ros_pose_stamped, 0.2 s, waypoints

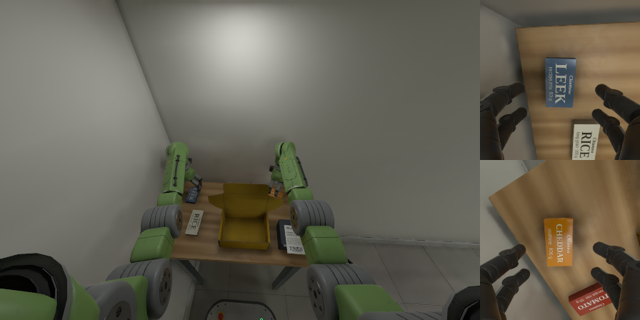R 648 -158 947, 0 0 -100, -90 43 0, 84, tips 18 -50 146, 18 50 147, -18 50 147, -18 -50 147. L 618 305 947, 0 0 -100, -6 -100 0, 88, tips 18 52 147, 18 -52 147, -18 -52 147, -18 52 147. Base. Camera 117 6 1652, 72 4 -70, 6 -100 0
right_pose: {position: {x: 0.6476, y: -0.1578, z: 0.9474}, orientation: {x: -0.534, y: 0.846, z: 0.000, w: 0.002}}
right_gripper: {position: 0.0837}
right_thumb: {thumb_x: 0.0184, thumb_y: -0.0502, thumb_z: 0.1464}
right_index: {index_x: 0.0184, index_y: 0.0495, index_z: 0.1470}
right_middle: {middle_x: -0.0184, middle_y: 0.0496, middle_z: 0.1470}
right_ring: {ring_x: -0.0184, ring_y: -0.0496, ring_z: 0.1470}
left_pose: {position: {x: 0.6176, y: 0.3049, z: 0.9472}, orientation: {x: 0.999, y: -0.032, z: 0.002, w: 0.001}}
left_gripper: {position: 0.0878}
left_thumb: {thumb_x: 0.0184, thumb_y: 0.0516, thumb_z: 0.1465}
left_index: {index_x: 0.0184, index_y: -0.0521, index_z: 0.1468}
left_middle: {middle_x: -0.0184, middle_y: -0.0521, middle_z: 0.1468}
left_ring: {ring_x: -0.0184, ring_y: 0.0521, ring_z: 0.1468}
base: {forward: 0.0000, left: 0.0000, turn_left: 0.000}

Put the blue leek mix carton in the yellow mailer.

right_pose: {position: {x: 0.6478, y: -0.1576, z: 0.9472}, orientation: {x: -0.534, y: 0.846, z: 0.000, w: 0.002}}
right_gripper: {position: 0.0841}
right_thumb: {thumb_x: 0.0184, thumb_y: -0.0499, thumb_z: 0.1465}
right_index: {index_x: 0.0184, index_y: 0.0499, index_z: 0.1470}
right_middle: {middle_x: -0.0184, middle_y: 0.0499, middle_z: 0.1470}
right_ring: {ring_x: -0.0184, ring_y: -0.0499, ring_z: 0.1470}
left_pose: {position: {x: 0.6181, y: 0.3043, z: 0.9222}, orientation: {x: 0.999, y: -0.032, z: 0.001, w: 0.001}}
left_gripper: {position: 0.0789}
left_thumb: {thumb_x: 0.0184, thumb_y: 0.0466, thumb_z: 0.1465}
left_index: {index_x: 0.0184, index_y: -0.0481, index_z: 0.1468}
left_middle: {middle_x: -0.0184, middle_y: -0.0481, middle_z: 0.1468}
left_ring: {ring_x: -0.0184, ring_y: 0.0481, ring_z: 0.1468}
